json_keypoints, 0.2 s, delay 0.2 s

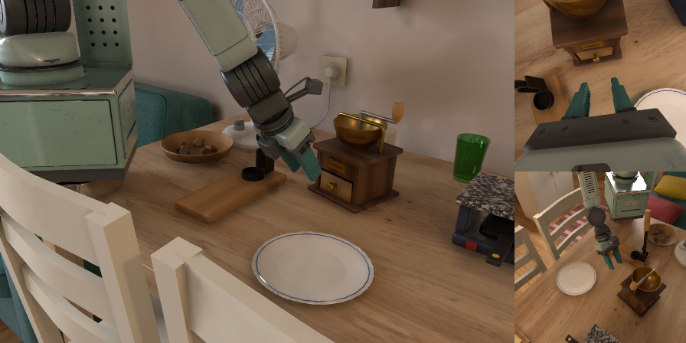R 173 471 853, -29 48 -82, 85 52 0, 40. Camera 923 305 1183, -91 9 -41, 10 100 1
{"arm": {"points": [208.8, 413.3, 951.9, 147.9, 455.4, 852.8, 199.0, 486.9, 853.0]}}

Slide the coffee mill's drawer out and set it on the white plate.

{"arm": {"points": [193.6, 428.5, 933.6, 132.1, 472.2, 835.5, 183.6, 503.2, 835.4]}}
